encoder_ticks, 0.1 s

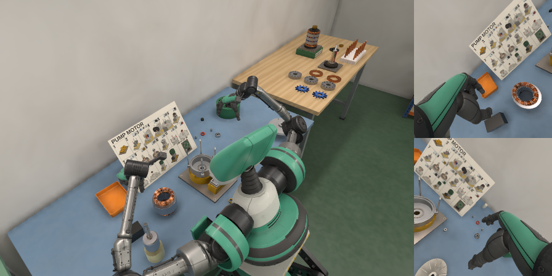R joints 85 76 -20 116 -92 102 -156, 468 -331 263, 0 -1 -100, 98 17 0, 95, tips 15 -9 124, 24 101 126, 6 102 126, -10 40 66, -21 39 60. L joints 150 74 -92 121 97 -88 39, 468 241 261, -1 0 -100, -99 17 1, 23, tips 15 -20 124, 15 -73 125, 6 -43 74, -10 -40 66, -21 -39 59. Torso joints 110. Base. Camera -162 529 1056, 50 -55 -66, -76 -65 -3
3018,2908,1818,3367,1002,3212,272,95,15,-9,124,24,101,126,6,102,126,-10,40,66,-21,39,60,3757,2892,1005,3428,3155,1047,2496,23,15,-20,124,15,-73,125,6,-43,74,-10,-40,66,-21,-39,59,110,0,0,2048

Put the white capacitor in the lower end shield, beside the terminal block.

3017,2909,1819,3368,1003,3211,272,94,15,-8,125,24,102,126,6,102,126,-10,40,66,-21,39,60,3757,2893,1005,3429,3156,1047,2497,23,15,-20,124,15,-73,125,6,-44,74,-10,-40,66,-21,-39,59,111,32,15,2048
